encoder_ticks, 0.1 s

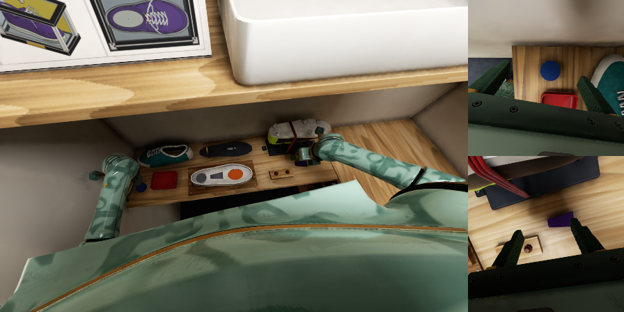R joints -5 58 -29 106 50 -66 64, 342 -391 88, 32 -4 -94, -14 -99 0, 76. L joints 4 17 -10 96 32 -113 120, 380 356 85, 11 37 -92, 96 -29 -1, 110. Torso joints 497. Base. Camera 88 -15 716, 46 -11 -88, -23 -97 0
1993,2709,1721,3259,2620,1299,2773,76,2094,2238,1937,3137,2407,760,3408,110,497,0,0,2048

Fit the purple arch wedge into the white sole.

1993,2697,1714,3175,2610,1381,2705,76,2094,2238,1937,3137,2407,760,3408,110,497,0,0,2048
